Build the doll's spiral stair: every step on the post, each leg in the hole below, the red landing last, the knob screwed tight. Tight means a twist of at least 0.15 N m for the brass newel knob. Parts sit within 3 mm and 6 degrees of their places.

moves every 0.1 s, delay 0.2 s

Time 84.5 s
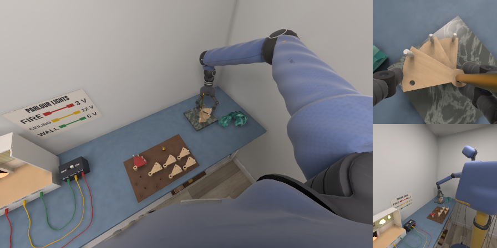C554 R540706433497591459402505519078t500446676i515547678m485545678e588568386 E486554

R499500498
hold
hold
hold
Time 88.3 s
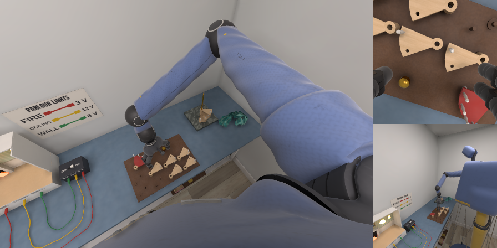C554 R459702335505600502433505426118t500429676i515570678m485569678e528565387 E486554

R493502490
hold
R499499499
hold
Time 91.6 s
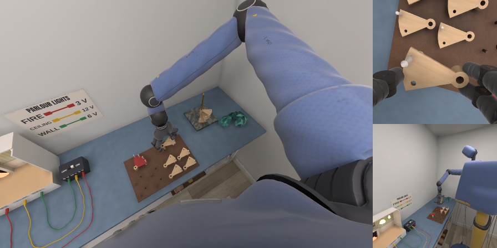C554 R478684360503600503426504433077t500447676i515547678m485545678e562545391 E486554

R539466554500508500500
R540466554500509499500
R539465553501509499500
R539465554501508499500e544476485
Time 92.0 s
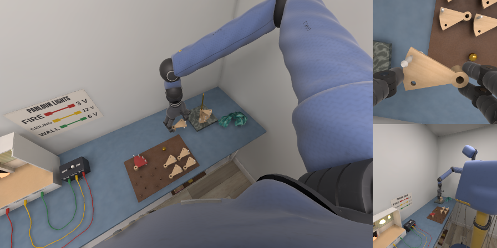C554 R495671383503600502418504443077t500447676i515547678m485545678e586534387 E486554

R539469553500508499500e536481486
R539473553500508499500e532486487
R537480552501507499500e528491489
R537487551501506499500e522496491
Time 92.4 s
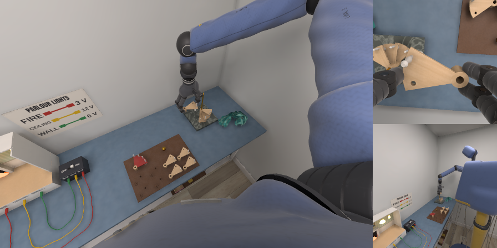C554 R511657405503600502412504453077t500447676i515547678m485545678e602524381 E486554

R536493549501506499500e516501494
R535496548501506499500e512503496
R532499545501505500500e507505498
R529499541501504500500
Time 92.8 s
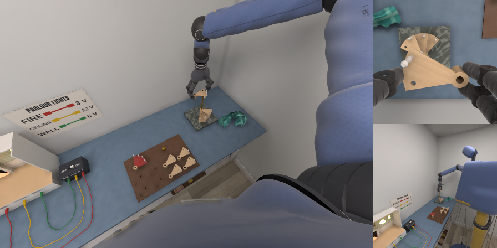C554 R527654427504600501408504461077t500447676i515547678m485545678e610523378 E486554

R522498531501503499500
R515498519501502499500
R506499508
R502499502
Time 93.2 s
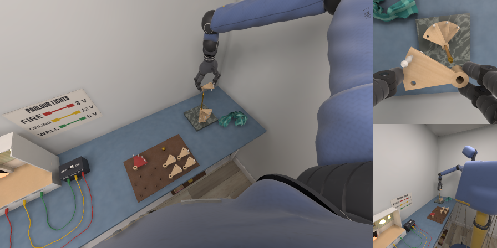C554 R537654440504600501406504465077t500447676i515547678m485545678e611524377 E486554

hold
hold
hold
hold
R500501494500501500500
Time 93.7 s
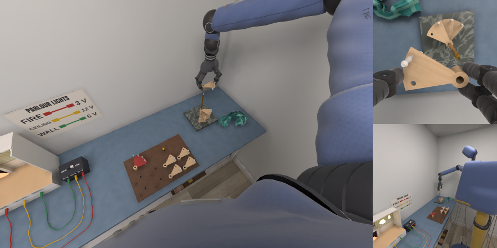C554 R538654441504600502406505465077t500447676i515547678m485545678e611524377 E486554

R502504486500503500500
R503508483499504499500
R502510487
R499512493
R499512497
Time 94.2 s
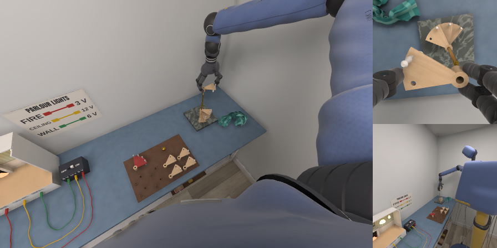C554 R539657437505600501405505469077t500447676i515547678m485545678e613526377 E486554

R499515499
R499520499
R499524497504500501500
R500524497510500503500
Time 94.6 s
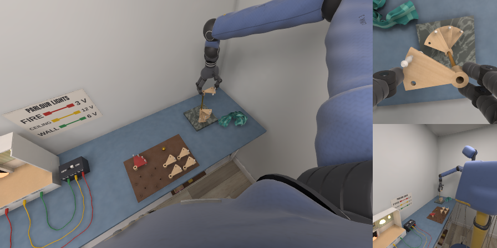C554 R539663436505600500405505469077t500447676i515547678m485545678e613531378 E486554

R501523495516500506500
R501522495519499507500
R500522495520499507500
R499524495520499507500
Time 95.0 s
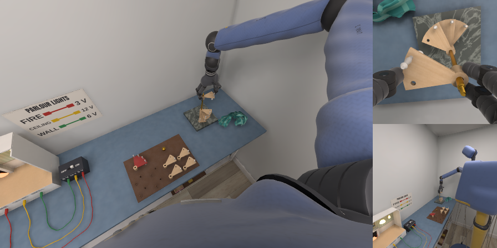C554 R539674436500599515405505469077t500446676i515547678m485545678e623538374 E486554

R499528496516499506500
R499535498510500504500
R499537499505500502500
R498534499
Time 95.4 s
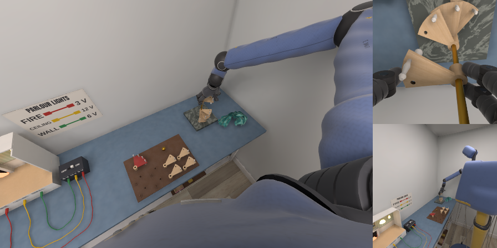C554 R539685436493592538405505469078t500445676i515546678m485545678e630549370 E486554

R499525499
R499516499
R499507499500500500500
hold
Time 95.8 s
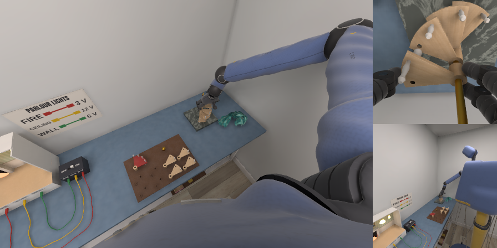C554 R539699435492592540405505469078t500445676i515546678m485544678e629556370 E486554

R499500499
hold
hold
Rt500506500i500496500m500497500
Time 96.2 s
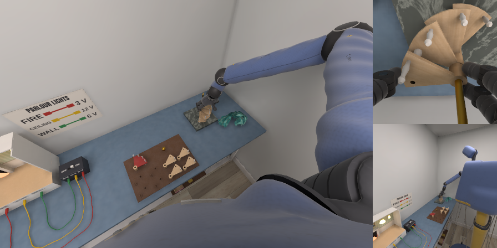C554 R539700436492592539405505469078t500445676i515546678m485544678e629557371 E486554

R499499499t500501500i500499500m500500501
Rt500499500i500501500m500502500
R499497498t500497500i500503500m500502500
R501491493t500496500i500504500m500503499
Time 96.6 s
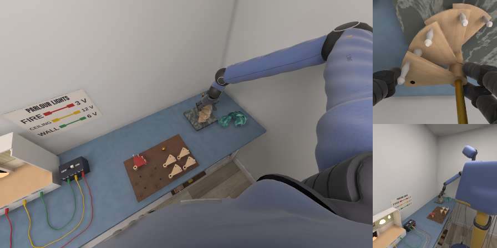C554 R539700436492592539405505469080t500444676i515547678m485546679e629557371 E486554

R503482488t500493500i500510500m500512500e510490495
R505471485t500486500i500518500m500521500e515485492
R505462486t500487500i500517500m500521499e516481491
R503452489t500494500m500512499e515477491
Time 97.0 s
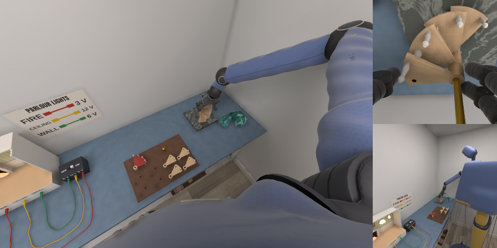C554 R540696432492591540405505469094t500438676i515555678m485554678e633553368 E486554

R501443492e514474491
R501439493e513472490
R501439493e512471489
R501444494e510474490
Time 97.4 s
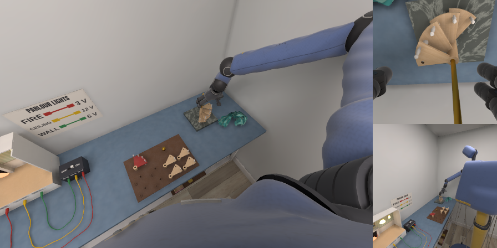C554 R541676428492591540405505469118t500429676i515569678m485570678e639543364 E486554

R501451494e510479490
R501463495e505485494
R500476496e503490496
R498487499e502496498
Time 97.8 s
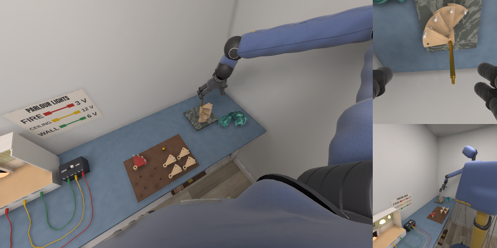C554 R542654426492591540405505469118t500429676i515569678m485570678e643533360 E486554

R499495499
R499498499
hold
hold
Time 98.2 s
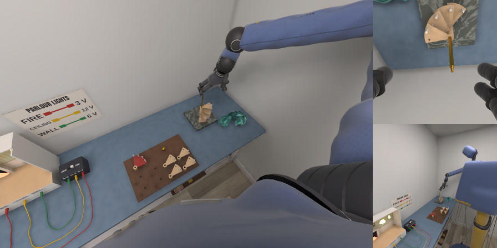C554 R542650426492592539405505469118t500429676i515569678m485570678e643531359 E486554

hold
R499498498
R499497498
hold
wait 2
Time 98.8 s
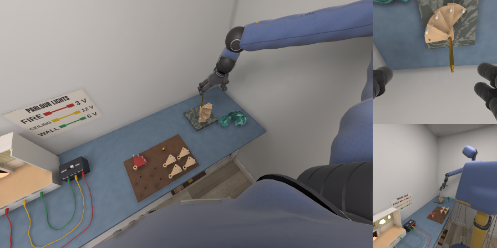C554 R542650426492592539405505469118t500429676i515569678m485570678e643531359 E486554

B497500502
B489498506
B478496512
B466494520
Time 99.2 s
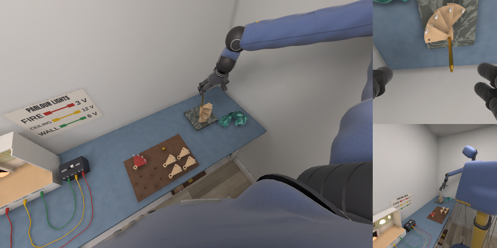C554 R542650425492592539405505469118t500429676i515569678m485570678e644531358 E486554

R500496495 B456492526
B446490531
B440489534
B435488537
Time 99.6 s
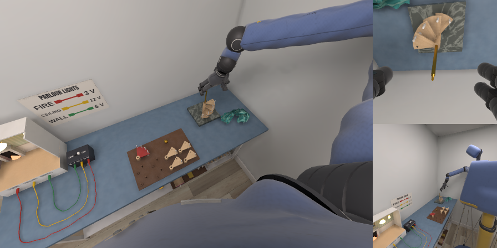C554 R542649425492592539405505469118t500429676i515569678m485570678e644531358 E486554

R499500500 B433487538
B433487539
B436488537
B440489534
